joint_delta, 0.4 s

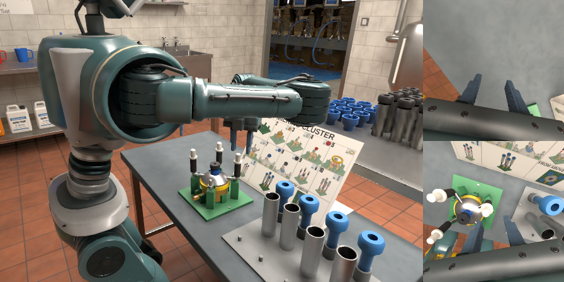R joints 86 29 -94 107 -94 85 48, 408 -74 208, 0 0 -100, 51 -86 0, 40. L joints 92 72 -116 116 80 -68 -82, 370 330 134, 0 0 -100, 79 -62 0, 46. Torso joints 434. Base. Camera -132 -722 601, 50 76 -40, 84 -55 1

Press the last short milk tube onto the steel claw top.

R502687503621498504433500
